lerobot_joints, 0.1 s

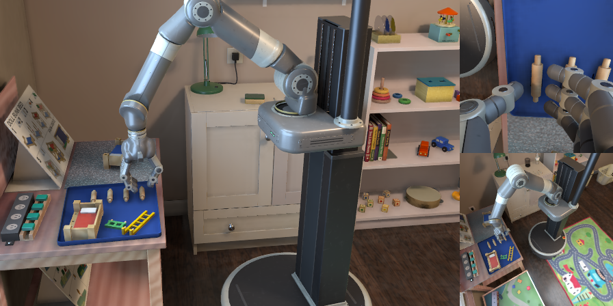R joints 2 46 -11 106 6 34 -26, 570 -101 53, -1 0 -100, 99 -10 -1, 31, tips 0 -31 176, 30 23 178, 0 23 178, -30 23 178. Torso joints 772. Base. Camera 736 1561 933, -25 -87 -42, -96 28 1
{"j1.pos": 2.4, "j2.pos": 46.2, "j3.pos": -10.6, "j4.pos": 106.5, "j5.pos": 6.3, "j6.pos": 34.1, "j7.pos": -26.0, "grip.pos": 21, "thumb_x.pos": 0.0, "thumb_y.pos": -31.2, "thumb_z.pos": 175.8, "index_x.pos": 30.3, "index_y.pos": 23.4, "index_z.pos": 178.0, "middle_x.pos": 0.0, "middle_y.pos": 23.4, "middle_z.pos": 178.0, "ring_x.pos": -30.3, "ring_y.pos": 23.4, "ring_z.pos": 178.0, "t1.pos": 772.5, "forward.pos": 0.0, "left.pos": 0.0, "turn_left.pos": 0.0}

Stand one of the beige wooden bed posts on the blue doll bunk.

{"j1.pos": 2.3, "j2.pos": 46.1, "j3.pos": -10.6, "j4.pos": 106.6, "j5.pos": 6.3, "j6.pos": 34.0, "j7.pos": -26.0, "grip.pos": 17, "thumb_x.pos": 0.0, "thumb_y.pos": -26.9, "thumb_z.pos": 175.7, "index_x.pos": 30.3, "index_y.pos": 22.5, "index_z.pos": 178.0, "middle_x.pos": 0.0, "middle_y.pos": 22.5, "middle_z.pos": 178.0, "ring_x.pos": -30.3, "ring_y.pos": 22.5, "ring_z.pos": 178.0, "t1.pos": 772.4, "forward.pos": 0.0, "left.pos": 0.0, "turn_left.pos": 0.0}
